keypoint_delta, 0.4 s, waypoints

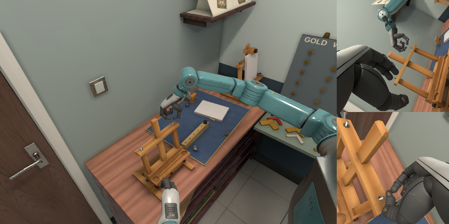R -18 614 683, 14 98 -15, -96 17 21, 2, tips 17 34 106, 18 58 108, 6 44 68. L -47 619 320, -28 73 62, -10 62 -78, 42, tips 15 -18 124, 24 -76 126, 6 -76 126. Base. Camera 1696, -4 64 77, 100 6 0

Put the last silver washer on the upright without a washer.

R498502501493501501502499499t501502499i501497498m500500499 L500500500t500500500i500500500m500499500 B500500500
